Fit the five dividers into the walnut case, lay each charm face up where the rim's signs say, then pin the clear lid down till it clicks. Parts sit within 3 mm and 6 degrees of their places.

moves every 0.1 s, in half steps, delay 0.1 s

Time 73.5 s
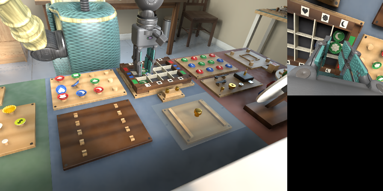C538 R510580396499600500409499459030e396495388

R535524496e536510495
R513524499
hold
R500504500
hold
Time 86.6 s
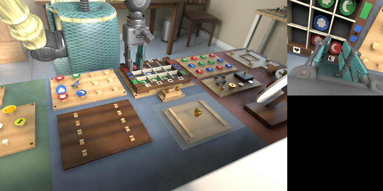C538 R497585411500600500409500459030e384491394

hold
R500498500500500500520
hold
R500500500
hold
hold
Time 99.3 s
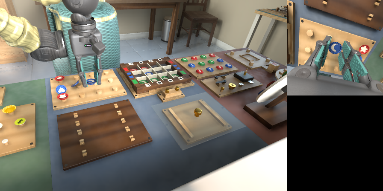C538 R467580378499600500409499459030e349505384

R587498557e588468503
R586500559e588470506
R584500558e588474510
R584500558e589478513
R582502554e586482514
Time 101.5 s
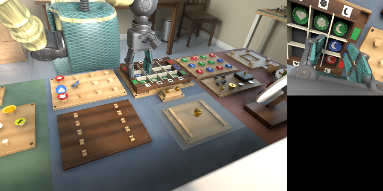C538 R502585401500600500409500459058e387495387

R488472500
R463474495e457500501
R435484490500500500485e431506497
R411494484e408510496
R398496486e394514500
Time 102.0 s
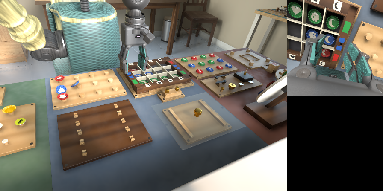C538 R492580399500600500409500459050e372496388

R392498484e387522503
R390500483e385528506
R389500482e384534508
R390500483e386538509
R390498483e385544513
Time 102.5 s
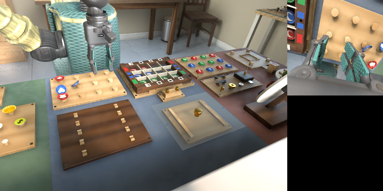C538 R462580395501600500409501459043e340504389

R392500484e389550515
R398498486e395558512
R410498486e407578494
R434500489e434566489
R460502492e464536497
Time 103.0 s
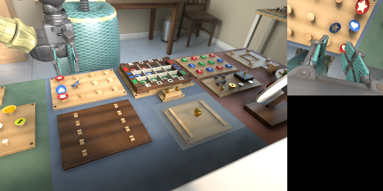C538 R436580391501600500409501459043e314521390

R482498498
hold
hold
hold
hold
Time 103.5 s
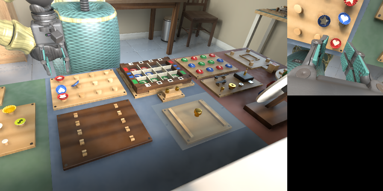C538 R432580390500600500409500459043e312523391

R500510500
R500520500
R498528499
R498530499
R500524500
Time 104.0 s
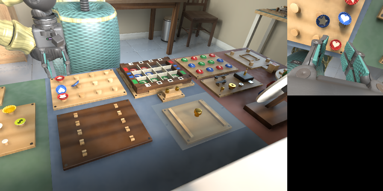C538 R432585390500600500409500459043e312524390

R500516500
R500508500
hold
hold
R502500501500500500483
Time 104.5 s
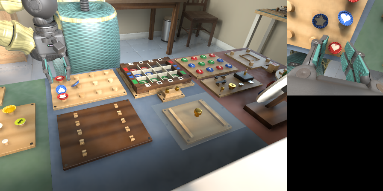C538 R432588390500600500409500459043e312525389

hold
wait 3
R500498500500500500495
hold
hold
hold
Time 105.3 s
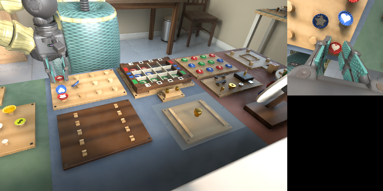C538 R432588390500600500409500459030e312525389

R502486501
R507472504e508492503
R524462510e526478500
R547464515e548458499
R571476526e574444495
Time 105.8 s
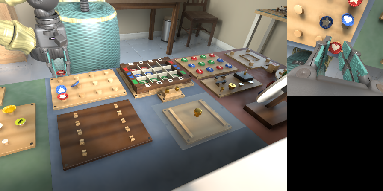C538 R437581391500600500409500459030e317520389

R589492532e592440489
R596500535e602442488
R601502535e605448491
R600502537e609454493
R600500537e606458496
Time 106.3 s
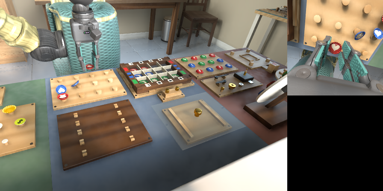C538 R462580401499600500409499459030e344504387

R600500537e609462500
R601502535e608468501
R599500534e606472505
R599500534e606478508
R600500537e604482511
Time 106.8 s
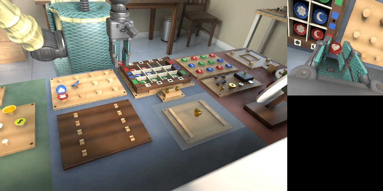C538 R489580410499600500409499459030e374495388

R600502537e605486514
R598500536e602490514
R595502533e596494516
R578510526e581500513
R558518520e563504509
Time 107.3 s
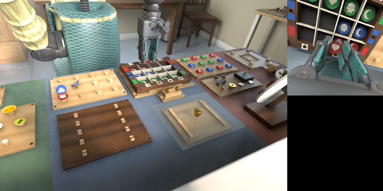C538 R514581419499600500409499459030e401493393

R533522511e537504502
R514522504e517504499
R502516501e507504497
hold
hold
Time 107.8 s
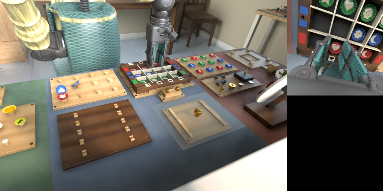C538 R518585421500600500409500459030e406494393

hold
R500500500500500500528
hold
hold
hold
hold
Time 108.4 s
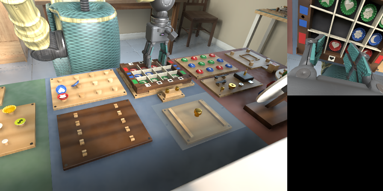C538 R518585421500600500409500459058e406494393

hold
R498484496
R489472491
R469474478
R450486464500500500485e441504482
R430492446e421512472
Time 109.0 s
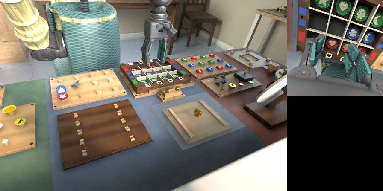C538 R514581417500600500409500459058e398493391

R417498436e408516470
R411500435e401520473
R409500434e402524476
R410500432e401526480
R412498433e404528484
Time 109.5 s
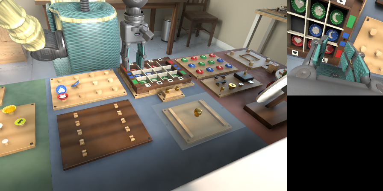C538 R491580400501600500409501459043e371499384

R412500433e404530487
R412500433e407534491
R411500435e408538492
R411498435e409540495
R412500433e413542500
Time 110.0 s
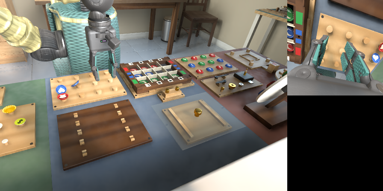C538 R467580382501600501409501459043e345509381

R414500434e416544502
R419500437e424542504
R428498445e435538506
R447498460e455528505
R468498475
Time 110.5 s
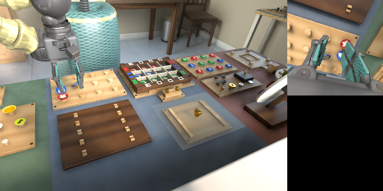C538 R446580366501600501409501459043e325520382

R488498490
R498500496
hold
hold
R500508500
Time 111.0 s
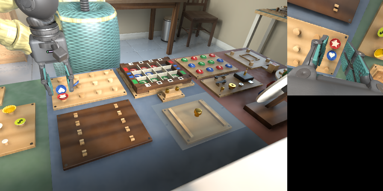C538 R443580364500600500409500459043e324521382

R500518500
R500526500
R501528503
R501524503
R500516500
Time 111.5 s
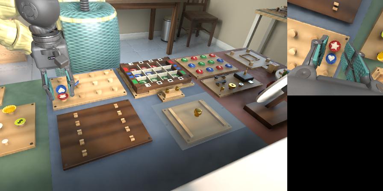C538 R443586364500600500409500459043e324522381

R500508500
hold
hold
R500500500499500502483
Re500504496
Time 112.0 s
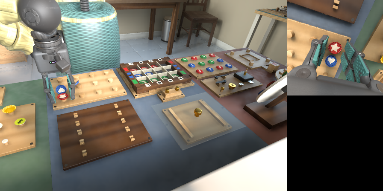C538 R443588364500600500409500459043e324522381

R502500501500500500500
R500500500
hold
R502500501500500500495
hold
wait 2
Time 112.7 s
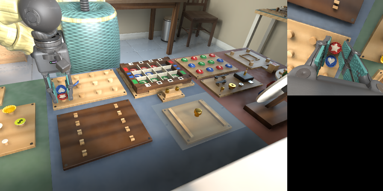C538 R443588364500600500409500459030e324523381

R502484501
R507470504
R523462517
R541464528
R564478545e558462498
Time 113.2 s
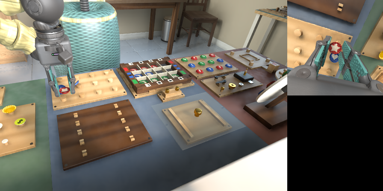C538 R447581367500600500409500459030e329518382

R578492556e573462494
R585500560e583458496
R587500564e588458499
R588500563e589460501
R588500563e589464504
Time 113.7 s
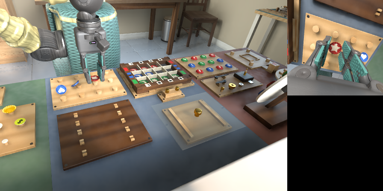C538 R470580383499600500409499459030e351506382

R588500563e593466506
R588500563e593470509
R588500563e594472512
R588500563e595476515
R588500563e595478517
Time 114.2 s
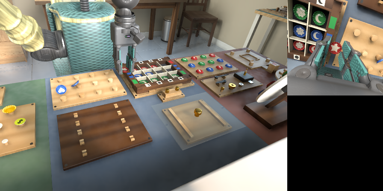C538 R493580400499600500409499459030e377498385

R587500561e593482521
R588500563e594484524
R588500563e594488526
R587500561e592490530
R583502559e588494529
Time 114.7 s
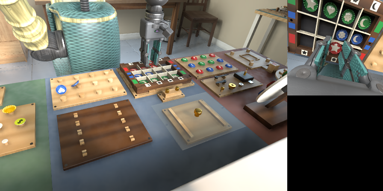C538 R517580417499600500409499459030e403493392

R571508549e575498523
R552516537e558502517
R529522521e533506507
R512524507
R502516501
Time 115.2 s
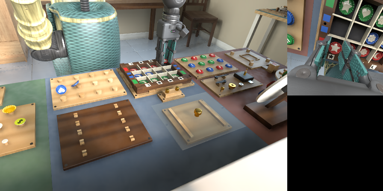C538 R528584425499600500409499459030e417494396

hold
hold
hold
R500500500500500500520
hold
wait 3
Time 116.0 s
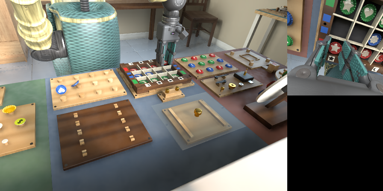C538 R529585425500600500409500459035e417494396

hold
hold
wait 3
R497486498
R490472494
R470472481506500501500e462504478
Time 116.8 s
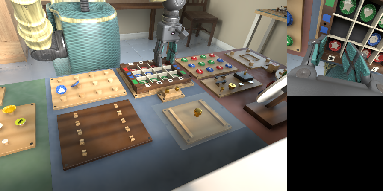C538 R528583425500600500409500459050e415493397

R447482467511500505500e443516455
R425492450517500506500e426526442
R413496447519500507493e412532440
R407498444519500507500e407536442
R407498441519500507500e408540447
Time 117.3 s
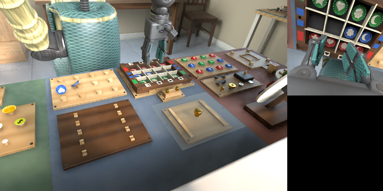C538 R510580414496599513409501459046e395500382

R406498443519500507500e408542451
R407500441519500507500e411544458
R409498443521500508500e412544464
R407496444520500510500e416546468
R404498442518500509500e415546473
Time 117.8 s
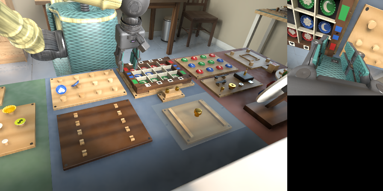C538 R485579398490595531408504460043e369512371

R407498441519500507500e417546478
R407498441519498507500e421546483
R407498441520498510500e426546486
R406496443520500510500e428546490
R409498443518500509500e430544494
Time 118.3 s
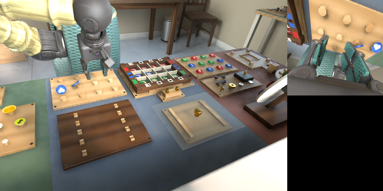C538 R460578383484587547408505461043e347525367

R415498447513500506500e436538500
R424498452e442530506
R444496465e460520508
R466498479501498503500
R486498491
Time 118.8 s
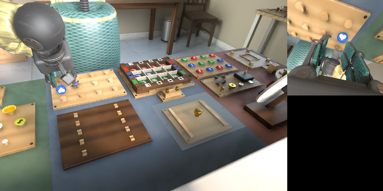C538 R441578371483582554408506461043e334533368

hold
hold
hold
R497512505503500499497
R493524512506502499500
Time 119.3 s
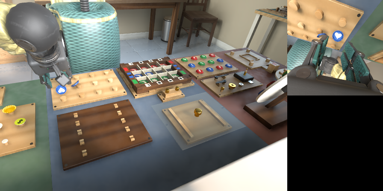C538 R439578370482582554408505461043e333533368

R490530515
R493528519503500499500
R496522518
R496518514
R497510508
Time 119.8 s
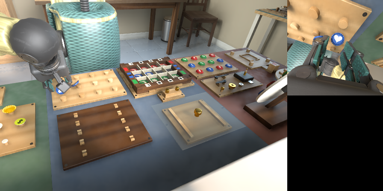C538 R437585374482580557408507461040e330536368

hold
hold
R500500500500500500488
hold
hold
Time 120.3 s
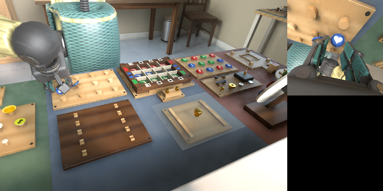C538 R437586375482580557408507462032e330536368

hold
hold
R500500500500500500495
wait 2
R502484501e501500498
R503468502
R518460509497500501500
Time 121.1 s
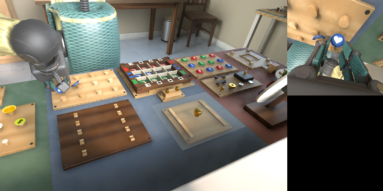C538 R437583375482580557408507462032e330535368

R536462518494500499500
R564476530486500496500e546462503
R582492539483500494500e562458499
R597500545480500494500e573452501
R601500547479500492500e578450504
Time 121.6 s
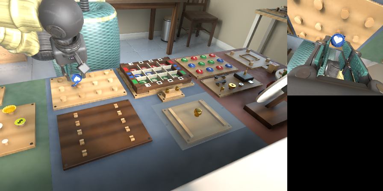C538 R455578383485587546408505460032e344524369

R600500548479502492500e579452510
R600498548479502492500e583450514
R601500547479500492500e588452518
R601500547479500492500e590452521
R600500548479500492500e591452529
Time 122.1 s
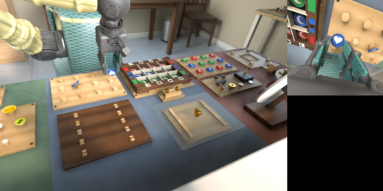C538 R482578396490595529409503460032e368511373

R600500548478500491500e592454534
R600500548479500492500e594456538
R601500547479500492500e596458543
R601500547479500492500e595460548
R593502544479500492500e590466549
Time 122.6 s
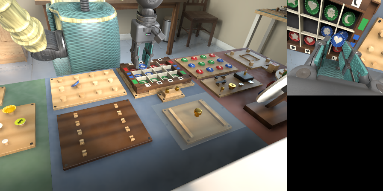C538 R508578409496599509409500459032e394499383

R576514536483500494500e573476541
R552526526487500494500e555488530
R529532511
R511528505
R502518501
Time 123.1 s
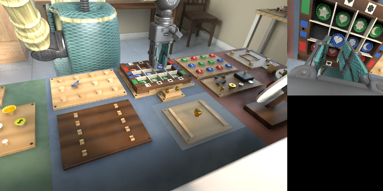C538 R521584415499600500409499459032e408496390

hold
hold
hold
R500500500500500500526
hold
hold
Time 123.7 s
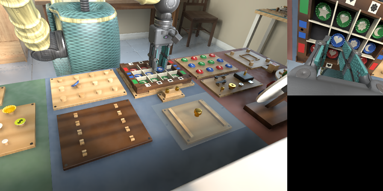C538 R521585415500600500409500459046e408496390

hold
hold
hold
R498486499
R490474496
R471472489496494495500e455494496
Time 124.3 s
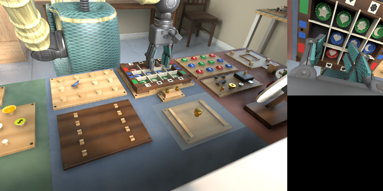C538 R520583414500600500409500459058e406495390

R452482482491486487485e426496489
R430490473487480483500e396500485
R414494467486476482500e374506482
R407496463484476480500e362516482
R406496462485476479500e355526482
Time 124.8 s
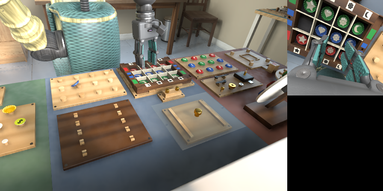C538 R503580408514599491417507444043e377497386

R407496463485474479500e354538484
R407498463486474482500e352550487
R406498465486476482500e352564492
R406496465484476480500e351576493
R409496464484476480500e351576508
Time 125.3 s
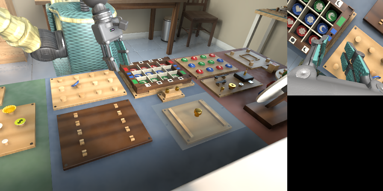C538 R478579398536592483434512426043e336512383

R413498466486478482500
R418498470486478484500
R419498468486478484500
R420496469490482486500
R424496471494490491500
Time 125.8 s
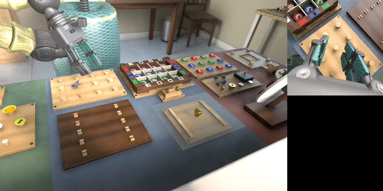C538 R455578389555581482454511412043e301539388

R439498476496494495500e432582521
R460500484
R479500492
hold
R500500500
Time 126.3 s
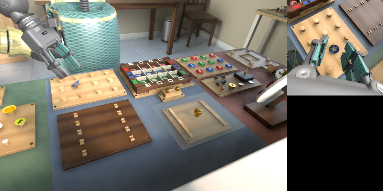C538 R442578384559579482458511410043e290552392

hold
hold
R508512498498496499497
R513524494496494500500
R517530492496494500500
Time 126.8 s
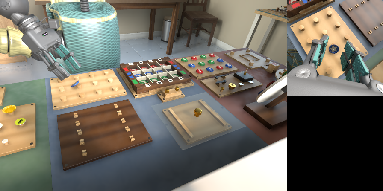C538 R444581383559579482460509409040e291552391

R519526496498496499500
R518524495
R514518497
R508510498
hold
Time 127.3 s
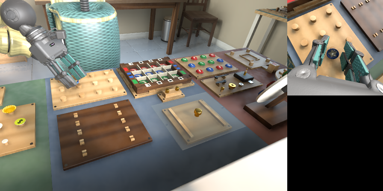C538 R448586382560578483462509408040e294551388

hold
R500500500500500500489
hold
hold
R502500501500500500495
